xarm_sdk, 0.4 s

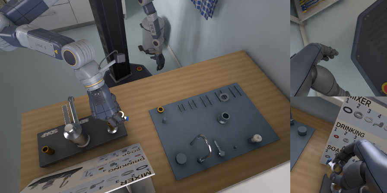R 566 -304 975, 9 24 -97, 93 -38 -1, 20, tips 16 30 124, 23 65 125, 6 64 125, -10 43 56, -22 42 51. L 82 239 435, -49 0 -87, -87 0 49, 96, tips 15 12 123, 21 -106 124, 4 -106 125, -13 -107 122, -28 -104 102. Base. Camera 812 -362 1505, -41 28 -86, 57 82 0
right.set_servo_cartesian([566.4, -303.8, 975.2, -179.6, -14.7, 67.8])
right.set_gripper_position(174)
right.move_thumb(15.7, 29.8, 124.2)
right.move_index(23.5, 64.7, 125.3)
right.move_middle(5.8, 64.2, 125.0)
right.move_ring(-10.3, 42.9, 56.2)
right.move_little(-21.9, 41.6, 50.7)
left.set_servo_cartesian([82.1, 239.4, 435.5, 150.8, 0.1, -90.0])
left.set_gripper_position(850)
left.move_thumb(15.0, 12.0, 123.1)
left.move_index(21.1, -105.7, 124.2)
left.move_middle(4.0, -106.2, 125.3)
left.move_ring(-12.6, -106.9, 121.5)
left.move_little(-28.2, -104.4, 102.2)
base.move(0.0, 0.0, 0.0)

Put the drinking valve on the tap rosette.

right.set_servo_cartesian([550.4, -337.0, 991.6, -179.8, -15.1, 99.1])
right.set_gripper_position(41)
right.move_thumb(18.0, 49.6, 118.1)
right.move_index(21.8, 54.6, 122.1)
right.move_middle(6.1, 55.3, 121.2)
right.move_ring(-10.6, 42.4, 55.9)
right.move_little(-21.5, 41.5, 50.7)
left.set_servo_cartesian([82.1, 239.6, 435.4, 150.8, 0.0, -90.0])
base.move(0.0, 0.1, 0.0)
